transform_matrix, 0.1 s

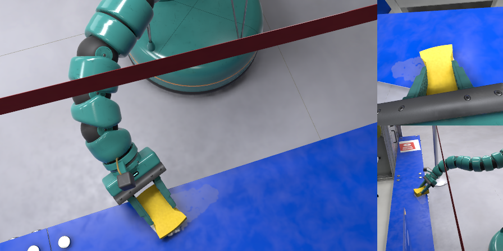R 728 -321 23, 73 27 -62, 34 -94 -1, 45. Camera 841 -304 830, -31 11 -94, 31 95 1
matrix: 0.587 0.341 0.734 0.728 0.209 -0.940 0.270 -0.321 0.782 -0.005 -0.623 0.023; gripper: 0.045

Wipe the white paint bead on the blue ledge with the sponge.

matrix: 0.590 0.340 0.732 0.728 0.210 -0.940 0.267 -0.337 0.780 -0.004 -0.626 0.021; gripper: 0.042
